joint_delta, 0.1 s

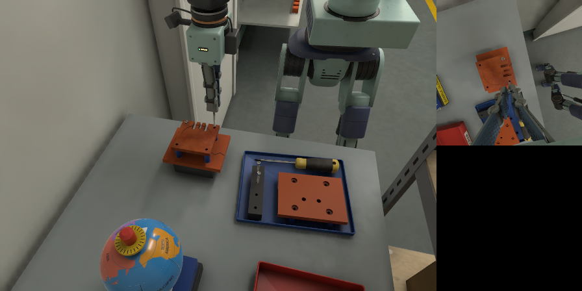R joints 52 33 14 99 -10 49 62, 415 -336 177, 1 -1 -100, -99 10 -1, 7. Torso joints 397. Base. Camera 902 -241 589, -65 -12 -75, -15 99 -3

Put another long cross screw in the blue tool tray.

R474491502482504528522493 B500500500
